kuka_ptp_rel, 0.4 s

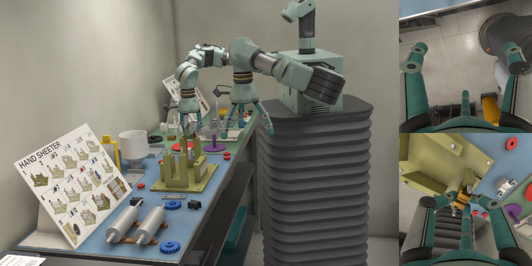R joints 102 19 -102 97 -109 94 -22, 492 -39 154, 2 4 -100, -34 -94 -4, 19, tips 0 -25 148, 11 9 147, -11 9 147. L joints 122 74 -96 125 -117 132 -84, 337 363 270, 0 0 -100, 0 -100 0, 142, tips 0 82 147, 71 -41 147, -71 -41 147. Torso joints 388. Base. Camera 568 1722 669, -6 -96 -28, -99 8 -7

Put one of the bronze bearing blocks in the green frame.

R: PTP_REL {A1 -4.44, A2 -0.28, A3 -1.71, A4 -0.07, A5 -3.23, A6 -3.68, A7 2.09}
R: GRIP(4.0)
L: PTP_REL {A1 -0.03, A2 -0.06, A3 -0.01, A4 -0.06, A5 0.00, A6 -0.03, A7 0.01}
